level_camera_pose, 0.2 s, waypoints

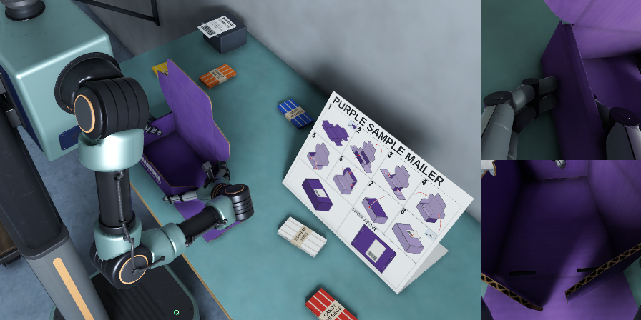R -128 1127 867, -50 53 68, 81 0 59, 126, tips 0 -95 132, 12 92 135, -12 93 134. L -252 1112 1049, 72 69 -4, 30 -37 -88, 8, tips 0 13 144, 12 -12 145, -12 -12 145. Base. Camera 1150, 0 77 64, 100 0 0
R468782467450553568581500559126t500500500i500500500m500500500 L437778512572569496530463412008t500500500i500500500m500500500 B500500500

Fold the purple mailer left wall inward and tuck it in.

Rt500501501i500501500m500501499 L437780512572569493528462412000t500491497i500503499m500505499
